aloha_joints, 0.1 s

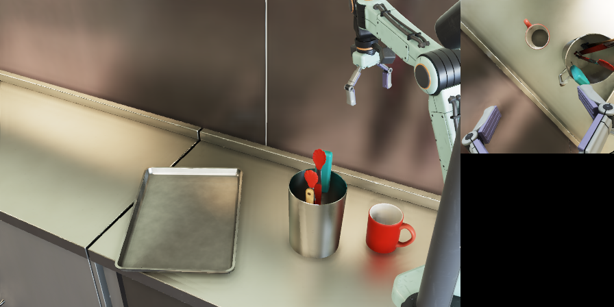R joints -16 20 -22 75 16 93 -30, 365 -34 371, -13 -10 -99, -15 98 -8, 88. Camera -482 628 975, 75 -30 -58, -40 -92 -4
[-0.274, 0.346, -0.384, 1.308, 0.273, 1.630, -0.520, 0.96]

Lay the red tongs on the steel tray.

[-0.521, 0.450, -0.595, 1.247, 0.182, 1.733, -0.517, 0.96]
